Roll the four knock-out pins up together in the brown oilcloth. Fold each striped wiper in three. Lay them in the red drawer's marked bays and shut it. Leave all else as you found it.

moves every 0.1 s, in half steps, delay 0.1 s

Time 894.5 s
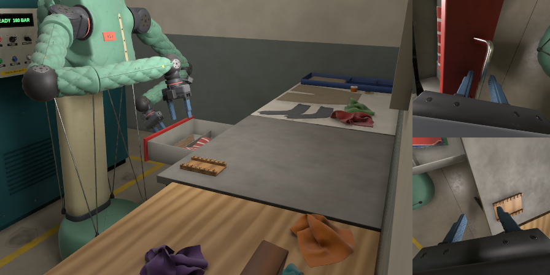C519 R477611635521597487584475451068e367562564 L446674763560574469433567532035e463599890

hold
hold
L498498501500500500465
hold
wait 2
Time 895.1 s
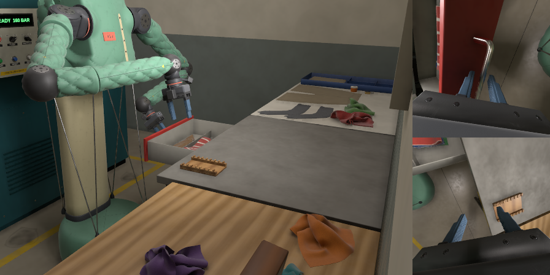C519 R477611635521597487584475451068e367562564 L446674764559574469433567533012e463599890

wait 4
L501496498
L505496496
L512496492
L518496490
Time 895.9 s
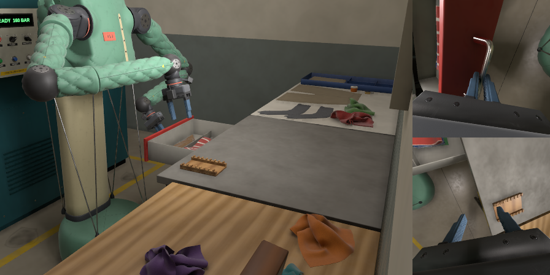C519 R477611635521597487584475451068e367562564 L447674763559575469433567533012e463599890

L521496487
L521496487
L525496486
L531496484
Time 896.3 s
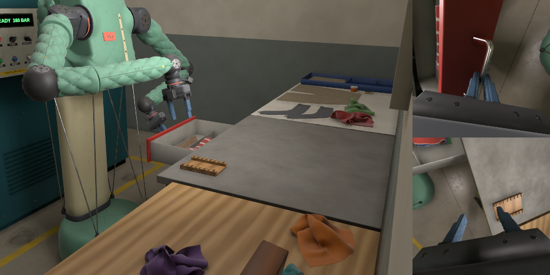C519 R477611635521597487584475451068e367562564 L451674761559575470433566533012e465599889

L538496480
L542496479
L543496476
L543496476
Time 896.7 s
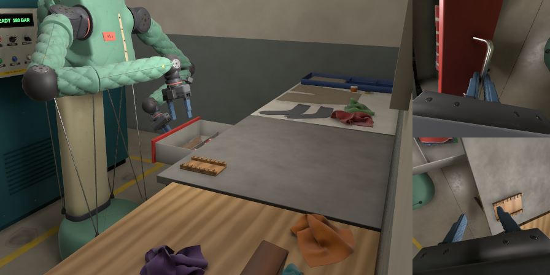C519 R477611635521597487584475451068e367562564 L459674757559575470433566533012e468599887

L545496476
L544496478
L544496478
L544496478
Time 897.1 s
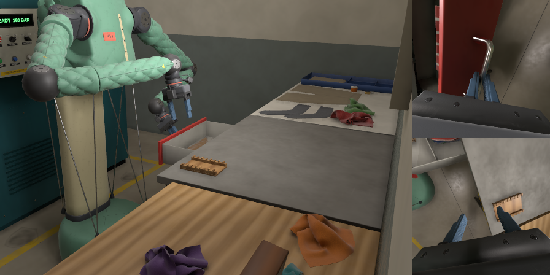C519 R477611635521597487584475451068e367562564 L468674753559575470433566533012e472599885

L543496476
L545496476
L543496476
L544496478
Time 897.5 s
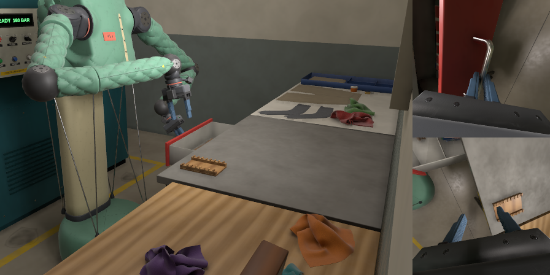C519 R477611635521597487584475451068e367562564 L477674748559575470433566533012e475599882

L544496478
L544496478
L542496479
L543496476
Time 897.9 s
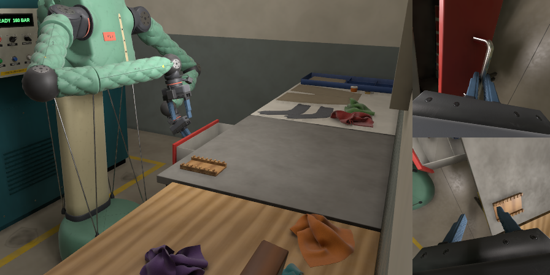C519 R477611635521597487584475451068e367562564 L485674745559575470433566533012e477599880

L543496476
L542496479
L542498479
L542498479
